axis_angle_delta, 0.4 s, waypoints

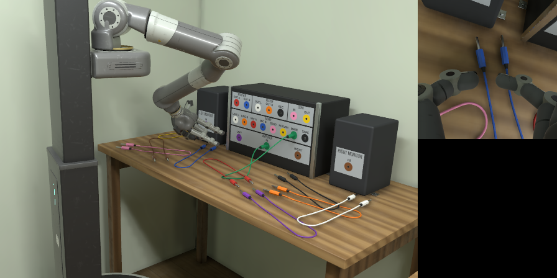R 494 210 56, 65 16 -75, 40 -90 15, 23, tips 0 -24 158, 30 123 158, 0 22 160, -30 125 157. Camera -419 -1528 599, 47 84 -27, 88 -48 3

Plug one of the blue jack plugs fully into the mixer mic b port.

position: 3.1 1.5 -4.6; rotation: -0.33 0.91 -0.25 5.9; gripper: 2.2; thumb: 0.0 0.0 0.0; index: 0.0 0.2 -0.1; middle: 0.0 0.0 0.0; ring: 0.0 -0.1 0.1
